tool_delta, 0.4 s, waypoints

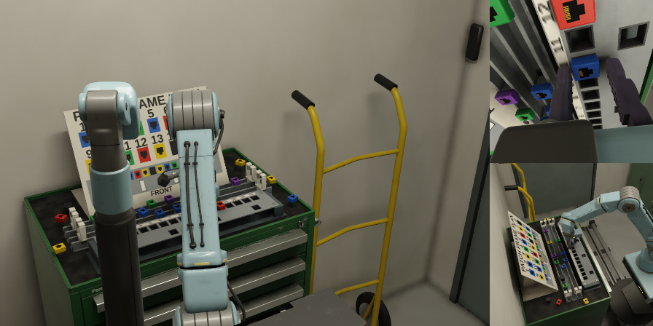R -109 824 1361, 1 100 -1, 50 -1 -87, 33. Base. Camera 886, 1 46 89, 100 -1 0

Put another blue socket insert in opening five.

R477462484501500500500
